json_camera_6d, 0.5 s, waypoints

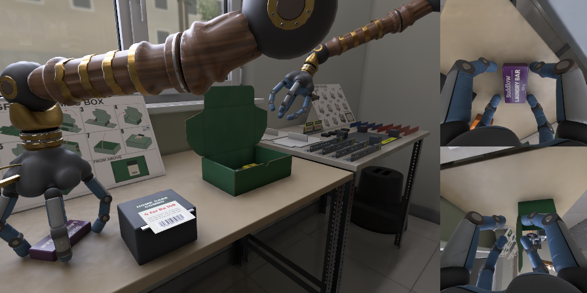R 246 -139 954, -55 84 -6, -17 -19 -97, 53, tips 0 -36 179, 37 0 179, 0 36 179, -36 0 179. L -309 174 470, 2 97 25, -82 16 -55, 98, tips 0 59 179, 60 0 179, 0 -59 179, -60 0 179. Base. Camera 1067, -1 -97 -26
{"right": {"position": [0.246, -0.139, 0.954], "rotation": [0.821, 0.517, -0.243, -0.170, -0.185, -0.968], "gripper": 0.053, "thumb": [0.000, -0.036, 0.179], "index": [0.037, 0.000, 0.179], "middle": [0.000, 0.036, 0.179], "ring": [-0.036, 0.000, 0.179]}, "left": {"position": [-0.309, 0.174, 0.470], "rotation": [0.571, 0.197, -0.797, -0.821, 0.159, -0.549], "gripper": 0.098, "thumb": [0.000, 0.059, 0.179], "index": [0.060, 0.000, 0.179], "middle": [0.000, -0.059, 0.179], "ring": [-0.060, 0.000, 0.179]}, "base": [0.000, 0.000, 0.000]}

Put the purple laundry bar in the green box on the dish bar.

{"right": {"position": [0.246, -0.139, 0.954], "rotation": [0.821, 0.517, -0.243, -0.169, -0.186, -0.968], "gripper": 0.053, "thumb": [0.000, -0.037, 0.179], "index": [0.036, 0.000, 0.179], "middle": [0.000, 0.037, 0.179], "ring": [-0.036, 0.000, 0.179]}, "left": {"position": [-0.309, 0.175, 0.471], "rotation": [0.572, 0.202, -0.795, -0.820, 0.155, -0.550], "gripper": 0.091, "thumb": [0.000, 0.054, 0.179], "index": [0.054, 0.000, 0.179], "middle": [0.000, -0.054, 0.179], "ring": [-0.054, 0.000, 0.179]}, "base": [0.000, 0.000, 0.000]}
